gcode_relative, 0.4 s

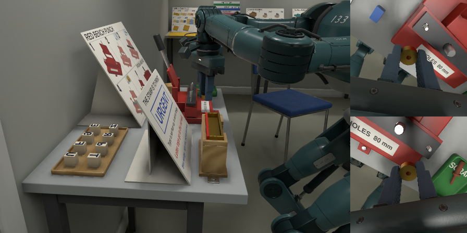R 470 -76 870, 1 0 -100, 73 -68 0, 23. L 466 86 866, 0 -1 -100, 48 -88 1, 23. Base. Camera 489 893 1126, 8 -92 -38, -100 -9 1

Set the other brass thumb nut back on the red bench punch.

T1 G91 G1 X18.5 Y-3.3 Z8.4 A-0.4 B0.4 C40.0 S13.2
T2 G91 G1 X20.7 Y3.8 Z12.2 A0.3 B-0.2 C31.3 S15.2
